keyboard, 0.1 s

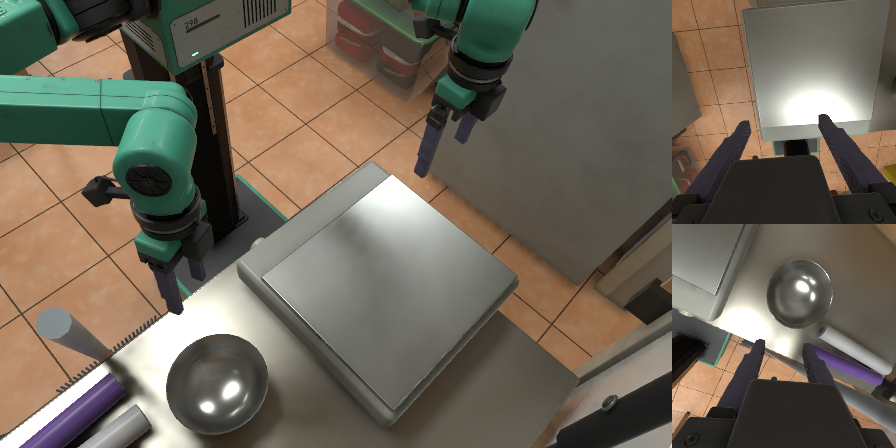R -142 622 293, -1 99 -12, -37 -12 -92, 44. L 190 540 474, 0 100 0, -70 0 -71, 80. Camera 852, 7 84 54, 100 -8 0

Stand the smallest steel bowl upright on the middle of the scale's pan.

R> d1 f22 w4 k2 q5
